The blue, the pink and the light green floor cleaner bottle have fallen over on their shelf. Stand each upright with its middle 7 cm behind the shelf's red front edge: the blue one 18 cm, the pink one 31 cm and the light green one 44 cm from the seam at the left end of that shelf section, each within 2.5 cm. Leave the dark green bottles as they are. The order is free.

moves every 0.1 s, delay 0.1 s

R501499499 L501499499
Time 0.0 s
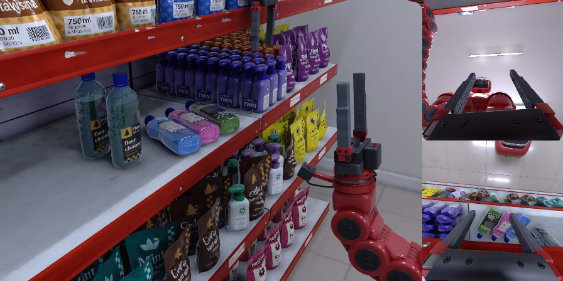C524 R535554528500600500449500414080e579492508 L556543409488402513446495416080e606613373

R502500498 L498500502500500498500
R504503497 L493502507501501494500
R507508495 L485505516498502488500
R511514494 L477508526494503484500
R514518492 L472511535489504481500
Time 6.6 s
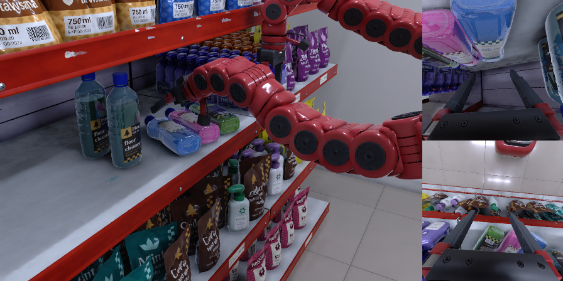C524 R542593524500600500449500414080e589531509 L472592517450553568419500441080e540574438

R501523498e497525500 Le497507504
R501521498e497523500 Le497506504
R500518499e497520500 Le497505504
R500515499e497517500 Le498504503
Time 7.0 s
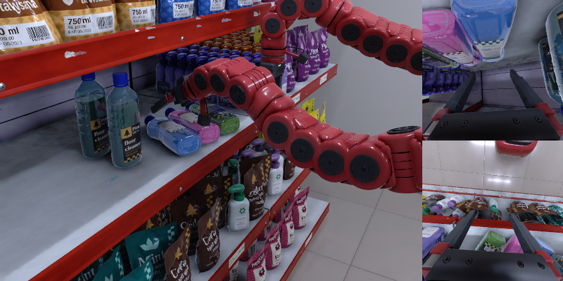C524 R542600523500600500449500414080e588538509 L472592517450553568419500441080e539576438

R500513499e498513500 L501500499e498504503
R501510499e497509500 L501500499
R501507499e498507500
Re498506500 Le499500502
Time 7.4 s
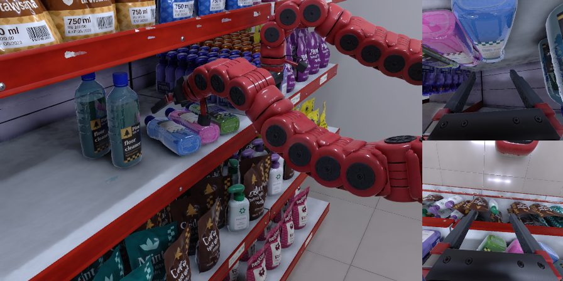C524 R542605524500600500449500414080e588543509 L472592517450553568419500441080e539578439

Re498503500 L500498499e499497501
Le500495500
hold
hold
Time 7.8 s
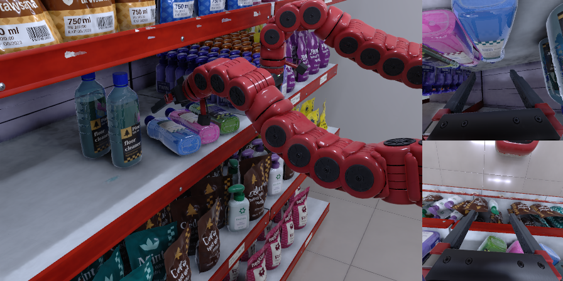C524 R542606524500600500449500414080e588544509 L472592517450553568419500441080e539578439

hold
hold
L499503500
L497509502
L494520506499501500500
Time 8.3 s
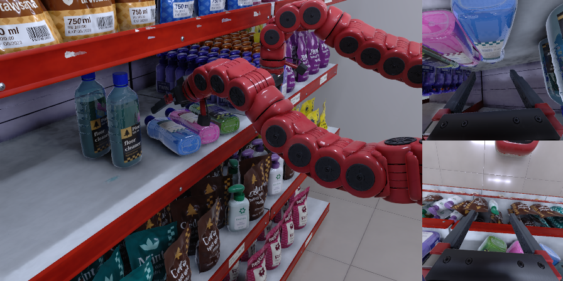C524 R542606523500600500449500414080e588544509 L472593517450553568419500441080e539578439

L492528508498501499500
L493536509
L494539508497500498500
L496539505497500498500
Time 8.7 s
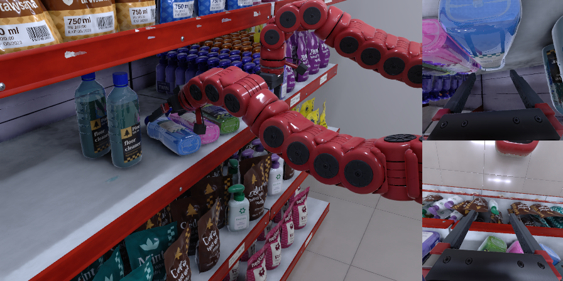C524 R542606524500600500449500414080e588544509 L469601520451555568419500441080e538579441

L497534503497500498500
L499527501
L501518500498500499500
hold
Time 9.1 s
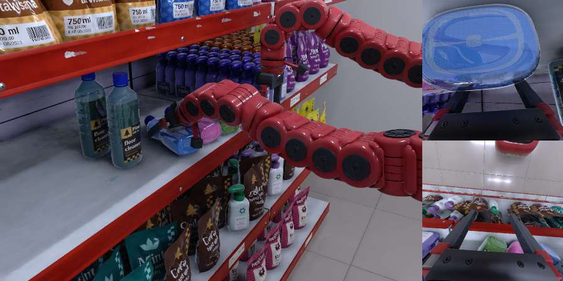C524 R542606523500600500449500414080e588544509 L468613521452558566419500442080e537580443

L501503499
hold
L501499499500500500494
hold
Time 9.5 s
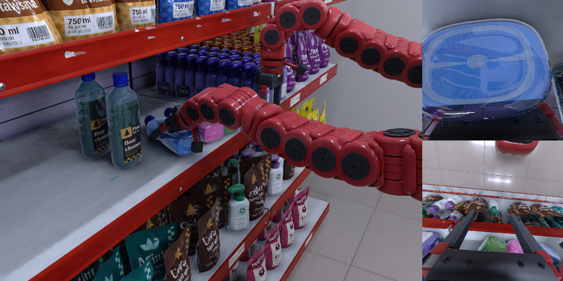C524 R542606524500600500449500414080e588544509 L468615522452559566419500442080e538580443

hold
L500498498500500500494
L500498498500500500494
L500498498501500500494
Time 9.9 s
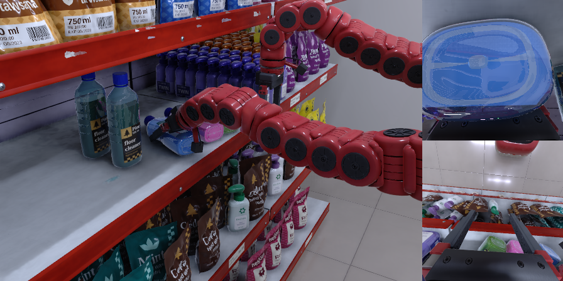C524 R542606524500600500449500414080e588544509 L468615522453559566419500442071e538580443

hold
L501498499501500500494
L501498499500500500500
hold
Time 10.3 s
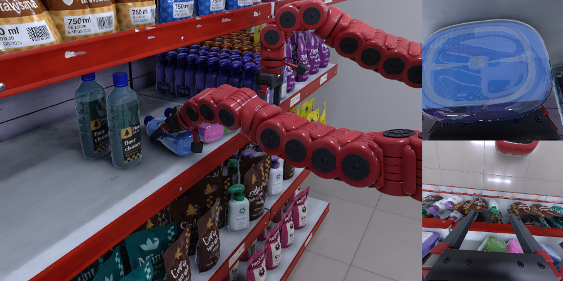C524 R542606524500600500449500414080e588544509 L468615522453558566419500442070e537580443

hold
hold
hold
hold
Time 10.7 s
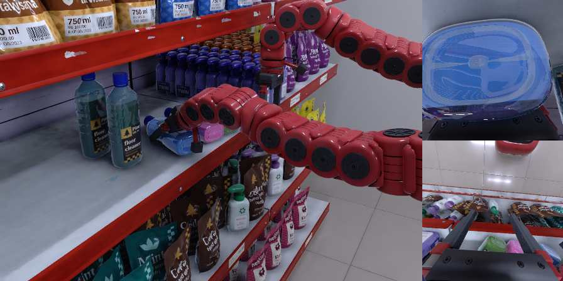C524 R542606524500600500449500414080e588544509 L468615522452559566419500442070e537580443

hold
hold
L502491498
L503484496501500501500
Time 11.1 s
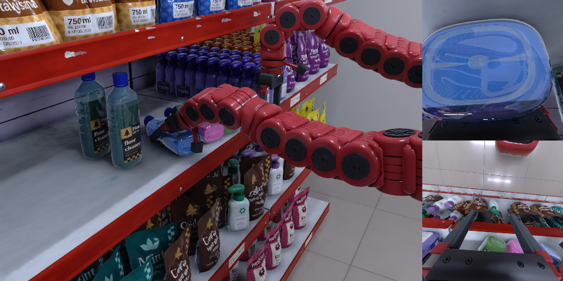C524 R542606524500600500449500414080e588544509 L468615522453559566419500442070e537580443

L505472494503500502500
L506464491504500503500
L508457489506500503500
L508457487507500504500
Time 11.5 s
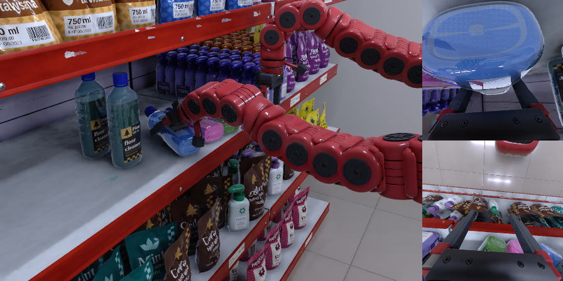C524 R542606524500600500449500414080e588544509 L469609520452557566419500442071e538581442

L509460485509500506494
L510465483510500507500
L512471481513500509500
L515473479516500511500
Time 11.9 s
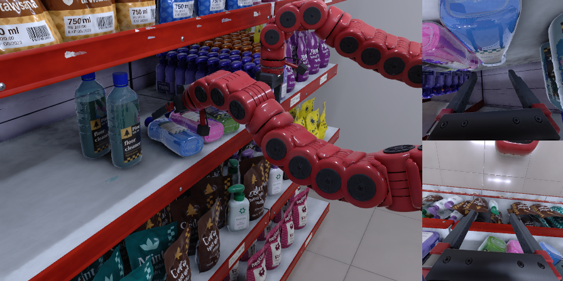C524 R542606524500600500449500414080e588544509 L472596516448548571419500441073e539585436

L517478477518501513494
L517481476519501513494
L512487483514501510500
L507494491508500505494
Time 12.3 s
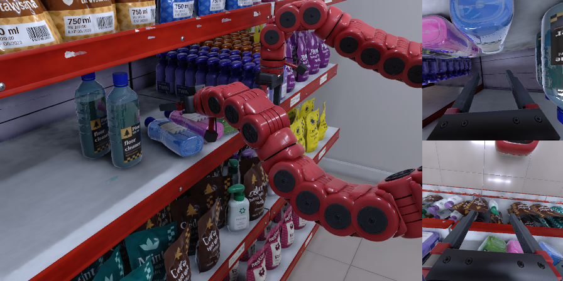C524 R542606523500600500449500414080e588544509 L477587508443525578419500441061e543601424

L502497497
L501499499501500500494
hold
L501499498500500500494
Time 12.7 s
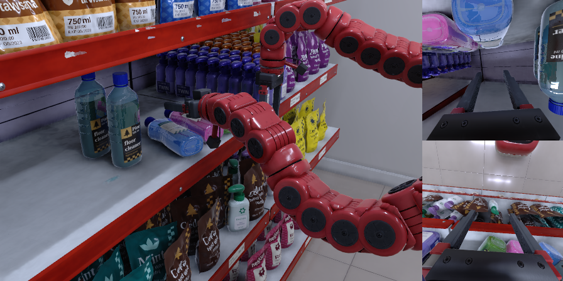C524 R542606524500600500449500414080e588544509 L478586507442520579419500441049e544603423

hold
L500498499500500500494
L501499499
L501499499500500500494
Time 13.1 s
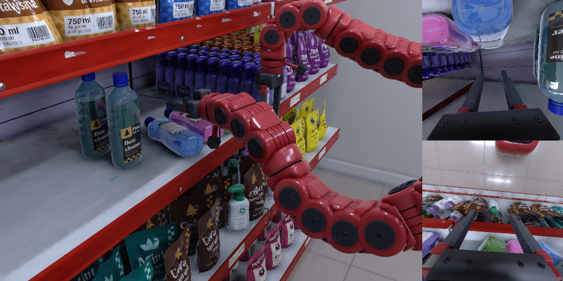C524 R542606523500600500449500414080e588544509 L478586507442520579419500441037e544603423

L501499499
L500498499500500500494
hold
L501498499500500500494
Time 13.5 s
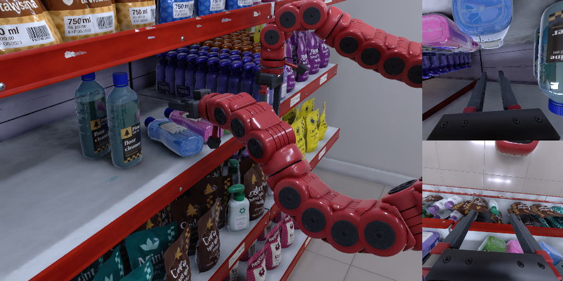C524 R542606523500600500449500414080e588544509 L478586507443520579419500441025e544603423

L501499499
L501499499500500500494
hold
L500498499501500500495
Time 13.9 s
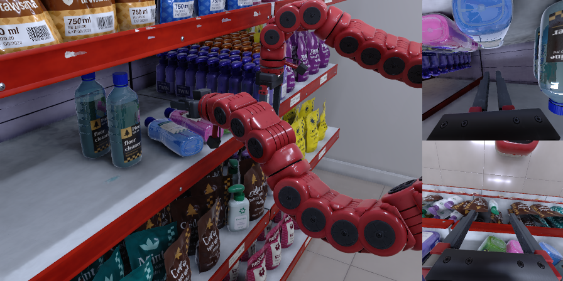C524 R542606523500600500449500414080e588544509 L478586507443520579419500441013e544603423

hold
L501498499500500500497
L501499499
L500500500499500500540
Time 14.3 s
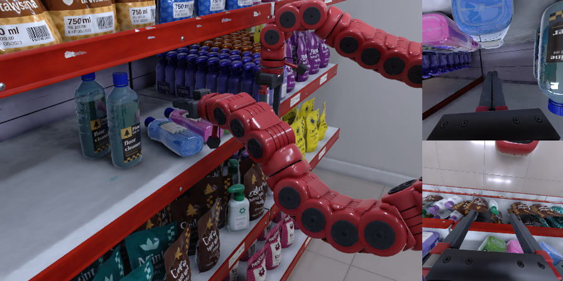C524 R542606523500600500449500414080e588544509 L478586507443520579419500441000e544603423

L498502502498500499540
L496506505495499496540
L492511510491499493540
L489516514487498491540
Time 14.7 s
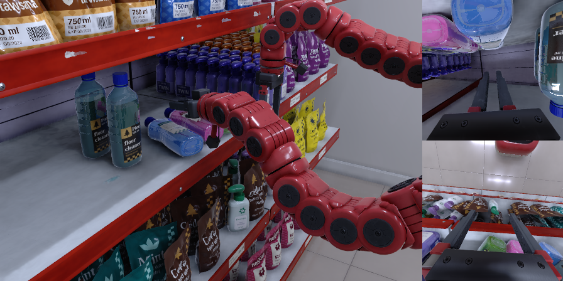C524 R542606523500600500449500414080e588544509 L477588508443524578419500441030e543600425

L487520517484498489540
L488520517484498488528
L490518515486498489500
L493514511488499491500
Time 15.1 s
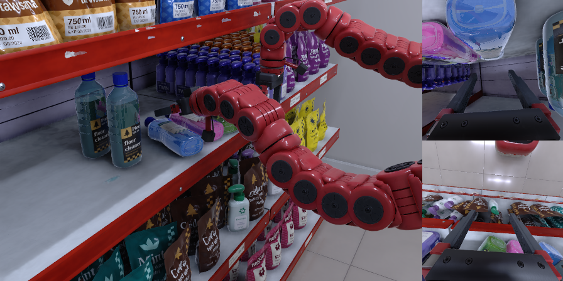C524 R542606524500600500449500414080e588544509 L473594514445543572420500440080e540588435

L496509508491499494500
L498507504494499495500
hold
hold
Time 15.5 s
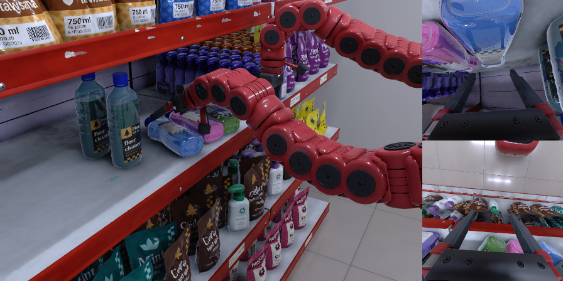C524 R542606524500600500449500414080e588544509 L471598517448553567421500439080e540581439

hold
hold
L499503500498500500500
L498510502497501499500
L497522503495501497500
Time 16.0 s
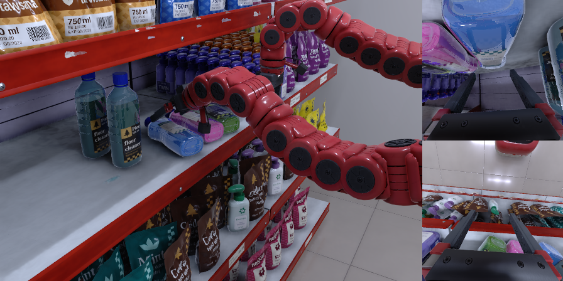C524 R542606524500600500449500414080e588544509 L471599517449555566421500438080e540580441

L497532503495501496500
L497535502495500496500
L498533501496500497500
L500525500497500498500
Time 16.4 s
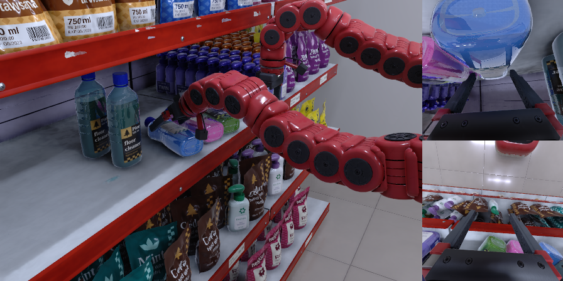C524 R542606524500600500449500414080e588544509 L469609519452561563421500439080e539579443

L500517500498500499500
hold
L500502499
hold
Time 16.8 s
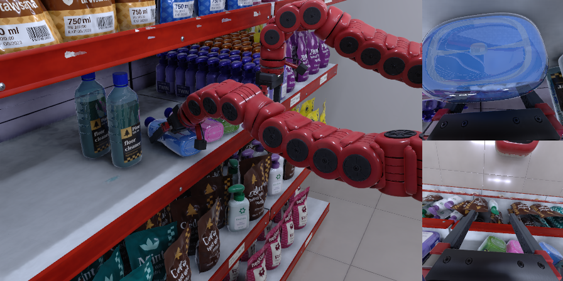C524 R542606524500600500449500414080e588544509 L469615519452563561421499439080e538580444

L501499499500500500492
hold
hold
L501498499500500500492
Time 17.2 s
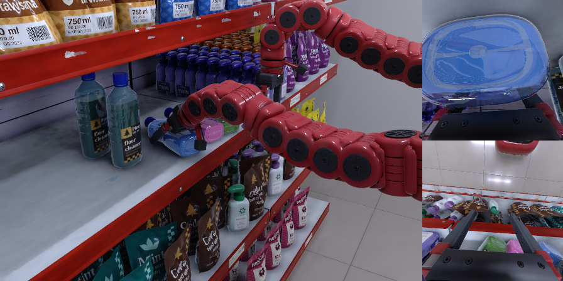C524 R542606524500600500449500414080e588544509 L469615519452563561421499439073e539580444

hold
L501498499500500500492
hold
L501498499500500500492
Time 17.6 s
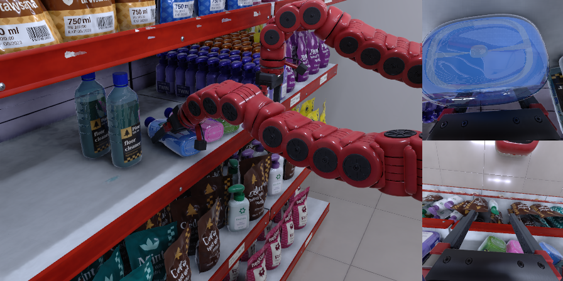C524 R542606524500600500449500414080e588544509 L469615519452563561421499439069e539580444

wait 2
L501492498501500500500
L502485496502500501500
L503473494503500502500
L505464493505500504500
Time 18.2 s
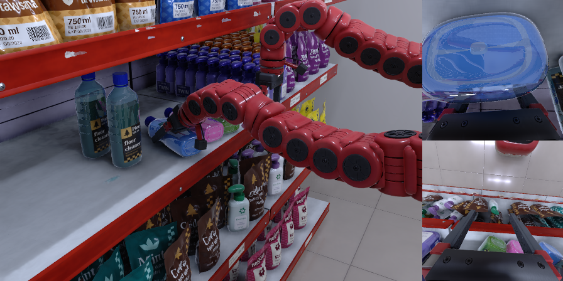C524 R542606524500600500449500414080e588544509 L469613519452562562421500439068e539580443

L506459492506500505500
L506456492508500506500
L506456491510500507500
L507463489511500508500
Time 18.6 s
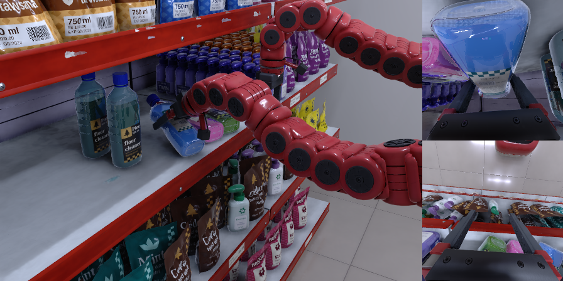C524 R542606524500600500449500414080e588544509 L471602517449556565421499439068e540582440

L508467486514500510500
L510469484516500512500
L513476481518500514500
L515478479520500515500
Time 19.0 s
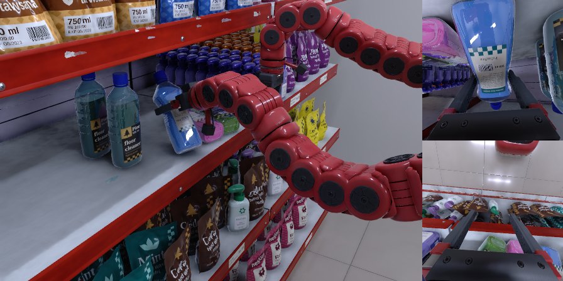C524 R542606524500600500449500414080e588544509 L474590513443539573421499439068e542593431

L516480477520500515500
L517478477521501515500
L517480477519501515500
L515484480517501513500
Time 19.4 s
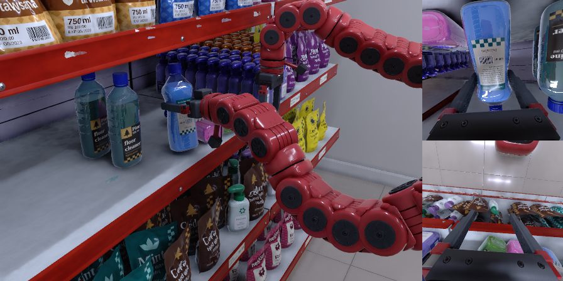C524 R542606524500600500449500414080e588544509 L480584506439512579421500439068e548608421

L511490484513500510500
L508490489510500507500
hold
L503496496
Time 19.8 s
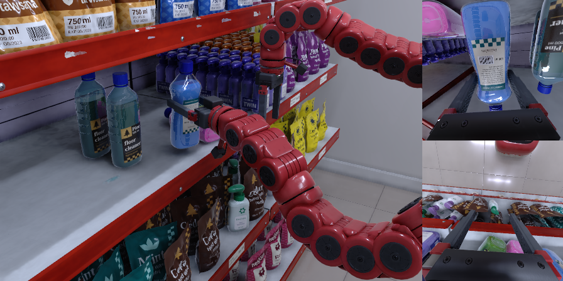C524 R542606523500600500449500414080e588544509 L483582501439494579421500439068e551615416

hold
L501496499501500501500
L501497499
hold
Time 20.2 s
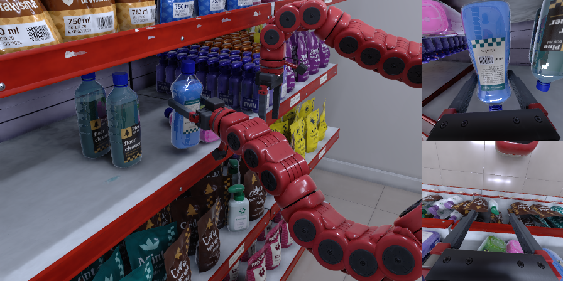C524 R542606524500600500449500414080e588544509 L483581501439492579421500439068e551616416

L500497497
L497497493500499500500
L493497486500498500500
L488497478500497500500e492499485
